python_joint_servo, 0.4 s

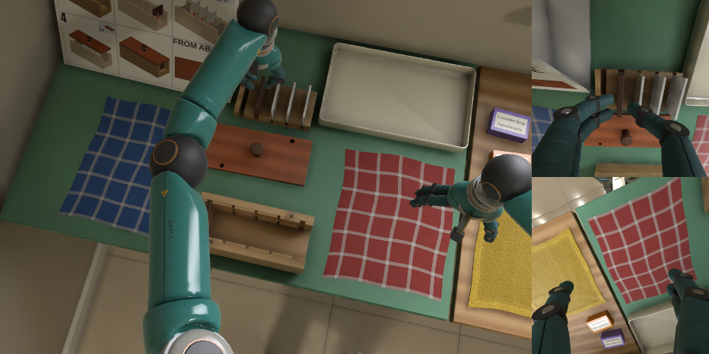R joints 105 34 -82 80 97 -83 -23, 507 -12 165, 0 0 -100, 0 100 0, 126, tips 0 -75 146, 12 74 147, -12 74 147. L joints 72 56 -39 45 -110 94 -73, 590 466 107, 0 0 -100, 31 -95 0, 18, tips 0 18 146, 12 -17 146, -12 -17 147. Torso joints 465. Base. Camera 129 166 1121, 26 17 -95, 52 -86 -1
right.servo_j([1.827, 0.596, -1.434, 1.399, 1.699, -1.455, -0.395])
right.gripper.move(0.126)
right.move_thumb(0.000, -0.075, 0.146)
right.move_index(0.012, 0.074, 0.147)
right.move_middle(-0.012, 0.074, 0.147)
left.servo_j([1.262, 0.979, -0.687, 0.783, -1.928, 1.637, -1.269])
left.gripper.move(0.018)
left.move_thumb(0.000, 0.018, 0.146)
left.move_index(0.012, -0.017, 0.146)
left.move_middle(-0.012, -0.017, 0.147)
torso.move(0.465)
base.move(0.000, 0.000, 0.000)

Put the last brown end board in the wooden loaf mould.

right.servo_j([1.827, 0.596, -1.434, 1.398, 1.700, -1.455, -0.396])
left.servo_j([1.248, 0.964, -0.695, 0.762, -1.937, 1.598, -1.276])
left.gripper.move(0.019)
left.move_thumb(0.000, 0.019, 0.146)
